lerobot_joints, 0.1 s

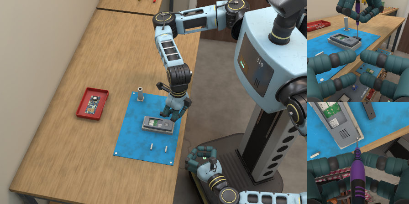R joints 77 22 -79 108 -98 98 50, 385 -14 87, -2 1 -100, -83 -56 1, 3, tips 18 -10 107, 19 9 107, -19 5 109, -19 -4 109. L joints -8 63 -18 112 145 -55 -10, 375 142 76, 11 -99 -12, -99 -11 0, 3, tips 19 10 109, 19 -10 109, -19 -10 109, -19 10 109. Torso joints 653. Base. Camera 707 680 1135, -19 -59 -79, -95 31 0
{"right_j1.pos": 77.4, "right_j2.pos": 22.4, "right_j3.pos": -79.4, "right_j4.pos": 108.3, "right_j5.pos": -98.0, "right_j6.pos": 98.3, "right_j7.pos": 50.0, "right_grip.pos": 3, "right_thumb_x.pos": 18.2, "right_thumb_y.pos": -9.8, "right_thumb_z.pos": 107.1, "right_index_x.pos": 18.6, "right_index_y.pos": 9.3, "right_index_z.pos": 107.4, "right_middle_x.pos": -18.6, "right_middle_y.pos": 4.9, "right_middle_z.pos": 108.7, "right_ring_x.pos": -18.6, "right_ring_y.pos": -4.4, "right_ring_z.pos": 108.9, "left_j1.pos": -8.2, "left_j2.pos": 62.9, "left_j3.pos": -17.9, "left_j4.pos": 111.7, "left_j5.pos": 144.8, "left_j6.pos": -54.8, "left_j7.pos": -10.4, "left_grip.pos": 3, "left_thumb_x.pos": 18.6, "left_thumb_y.pos": 10.0, "left_thumb_z.pos": 109.4, "left_index_x.pos": 18.6, "left_index_y.pos": -9.6, "left_index_z.pos": 108.7, "left_middle_x.pos": -18.6, "left_middle_y.pos": -9.7, "left_middle_z.pos": 108.9, "left_ring_x.pos": -18.6, "left_ring_y.pos": 10.2, "left_ring_z.pos": 108.8, "t1.pos": 652.6, "forward.pos": 0.0, "left.pos": 0.0, "turn_left.pos": 0.0}

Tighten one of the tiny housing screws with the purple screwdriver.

{"right_j1.pos": 78.7, "right_j2.pos": 24.0, "right_j3.pos": -80.8, "right_j4.pos": 110.1, "right_j5.pos": -96.2, "right_j6.pos": 98.2, "right_j7.pos": 12.2, "right_grip.pos": 0, "right_thumb_x.pos": 17.7, "right_thumb_y.pos": 0.2, "right_thumb_z.pos": 99.6, "right_index_x.pos": 27.6, "right_index_y.pos": -5.7, "right_index_z.pos": 93.4, "right_middle_x.pos": -18.6, "right_middle_y.pos": -13.1, "right_middle_z.pos": 92.2, "right_ring_x.pos": -18.6, "right_ring_y.pos": 13.6, "right_ring_z.pos": 91.6, "left_j1.pos": -8.2, "left_j2.pos": 62.9, "left_j3.pos": -17.9, "left_j4.pos": 111.7, "left_j5.pos": 144.8, "left_j6.pos": -54.8, "left_j7.pos": -10.4, "left_grip.pos": 3, "left_thumb_x.pos": 18.6, "left_thumb_y.pos": 9.7, "left_thumb_z.pos": 108.9, "left_index_x.pos": 18.6, "left_index_y.pos": -9.8, "left_index_z.pos": 108.9, "left_middle_x.pos": -18.6, "left_middle_y.pos": -9.8, "left_middle_z.pos": 108.5, "left_ring_x.pos": -18.6, "left_ring_y.pos": 9.6, "left_ring_z.pos": 108.6, "t1.pos": 652.6, "forward.pos": 0.0, "left.pos": 0.0, "turn_left.pos": 0.0}
